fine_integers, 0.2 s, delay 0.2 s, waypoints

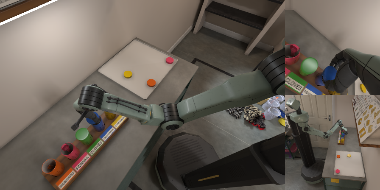R 291 634 156, -9 -16 -98, 81 56 -16, 52, tips 19 20 149, 31 91 150, 8 91 149, -14 52 68. Base. Camera -76 526 822, 52 -20 -83, -31 -95 4
29088,63394,15604,-14449,-27714,2885,5153,1938,2013,14881,3115,9097,14975,750,9053,14943,-1356,5155,6756,0,0,0

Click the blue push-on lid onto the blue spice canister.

28867,62978,14565,-14453,-27721,2847,3753,2406,6522,13455,2869,6673,14390,705,6825,14240,-1352,5067,6749,1,-8,-2
